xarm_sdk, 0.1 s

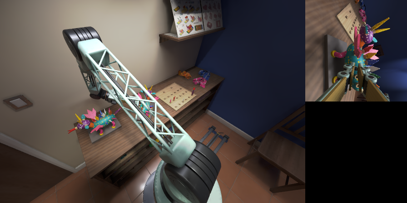R 674 -141 150, -52 -75 -41, -55 -8 83, 10. Camera 44 159 832, 56 -45 -70, -63 -78 0
arm.set_servo_cartesian([673.9, -140.6, 149.7, 116.4, -21.7, -45.2])
arm.set_gripper_position(50)

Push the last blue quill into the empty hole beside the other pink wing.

arm.set_servo_cartesian([671.9, -141.5, 148.7, 116.4, -21.7, -45.2])
arm.set_gripper_position(0)
